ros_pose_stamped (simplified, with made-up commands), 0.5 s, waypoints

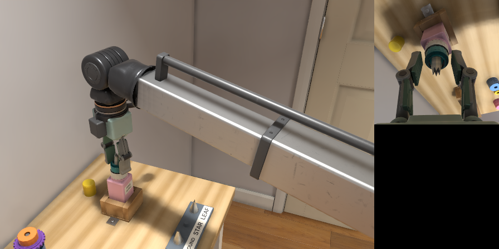R 918 -176 963, 0 0 -100, -93 38 0, 43. Base. Camera 533 348 1449, 33 -79 -52, -92 -39 1
pose: {position: {x: 0.9175, y: -0.1761, z: 0.9635}, orientation: {x: 0.558, y: -0.830, z: 0.001, w: 0.000}}
gripper: {position: 0.0431}
base: {forward: 0.0000, left: 0.0000, turn_left: 0.000}

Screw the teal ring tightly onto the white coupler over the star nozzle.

pose: {position: {x: 0.9172, y: -0.1760, z: 0.9638}, orientation: {x: 0.947, y: -0.322, z: 0.001, w: 0.000}}
